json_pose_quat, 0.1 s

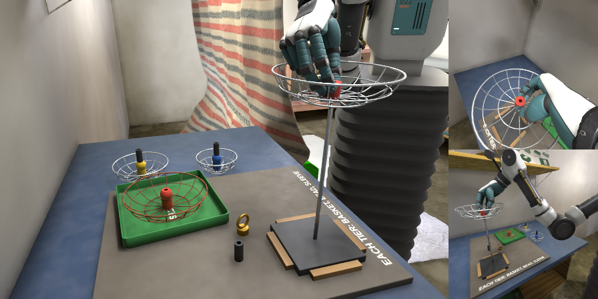R 619 -200 1189, 19 36 -91, 91 -42 2, 16, tips 15 30 124, 24 62 126, 6 60 126, -10 43 56, -22 41 51. Base. Camera 1127 -207 1290, -87 -29 -40, -31 95 -2
{"arm": {"position": [0.619, -0.200, 1.189], "rotation": [0.101, -0.824, -0.527, -0.180], "gripper": 0.016, "thumb": [0.015, 0.030, 0.124], "index": [0.024, 0.062, 0.126], "middle": [0.006, 0.060, 0.126], "ring": [-0.010, 0.043, 0.056], "little": [-0.022, 0.041, 0.051]}, "base": [0.000, 0.000, 0.000]}

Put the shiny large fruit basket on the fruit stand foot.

{"arm": {"position": [0.619, -0.201, 1.182], "rotation": [0.100, -0.822, -0.528, -0.190], "gripper": 0.001, "thumb": [0.018, 0.048, 0.119], "index": [0.022, 0.050, 0.122], "middle": [0.006, 0.052, 0.122], "ring": [-0.011, 0.042, 0.056], "little": [-0.021, 0.041, 0.051]}}
